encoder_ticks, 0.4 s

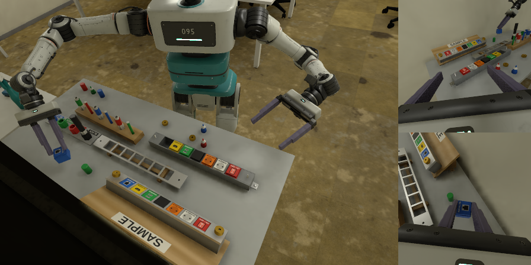R joints 105 74 -113 81 -59 49 -43, 580 -429 117, 51 38 -77, 60 -80 0, 39. L joints -27 46 37 118 -69 62 -56, 423 320 148, 64 -70 -32, -74 -67 -1, 128. Torso joints 363. Base. Camera 949 248 771, -61 -20 -77, -20 97 -9
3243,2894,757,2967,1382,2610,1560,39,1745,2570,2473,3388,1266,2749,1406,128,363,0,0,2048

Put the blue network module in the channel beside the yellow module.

3286,2908,738,3155,1323,2594,1635,30,1745,2569,2471,3387,1266,2749,1405,128,364,0,0,2048
